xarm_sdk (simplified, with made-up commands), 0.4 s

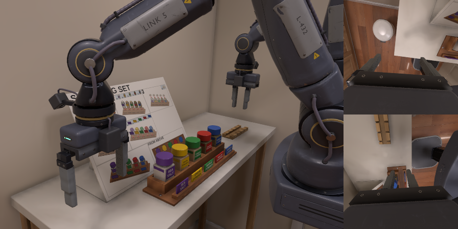R 356 -143 178, 0 1 -100, -100 5 0, 32. L 398 515 158, 0 0 -100, 0 -100 0, 110. Base. Camera 59 808 427, 51 -81 -29, -84 -54 3
right.set_servo_cartesian([356.3, -143.2, 177.6, -180.0, 0.4, -93.1])
right.set_gripper_position(248)
left.set_servo_cartesian([398.0, 515.1, 157.6, 179.9, 0.1, 0.0])
left.set_gripper_position(850)
base.move(0.0, 0.0, 0.0)

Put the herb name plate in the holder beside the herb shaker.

right.set_servo_cartesian([359.3, -164.7, 192.2, -180.2, -0.1, -93.1])
right.set_gripper_position(511)
left.set_servo_cartesian([397.9, 515.3, 157.5, 180.0, 0.1, 0.0])
base.move(0.2, -0.1, 0.0)
